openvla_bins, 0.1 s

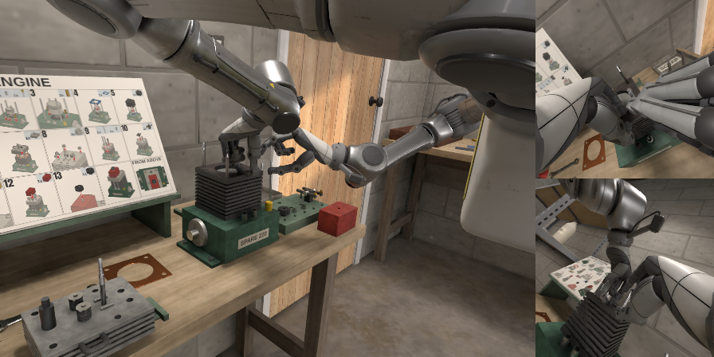R 1 -42 812, -89 41 18, -45 -86 -23, 20, tips 15 26 134, 16 76 135, 7 47 80, -11 44 71. L -56 -12 813, 1 94 35, 73 23 -65, 7, tips 17 -34 123, 19 -66 124, 7 -47 70, -11 -45 62. Base. Camera 422, 6 -95 -29

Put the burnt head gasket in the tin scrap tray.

128 128 128 128 128 128 49 128 128 128 128 128 128 128 128 128 128 128 128 128 126 128 127 128 127 0 128 128 128 128 128 128 128 128 128 128 128 128 128 128 128
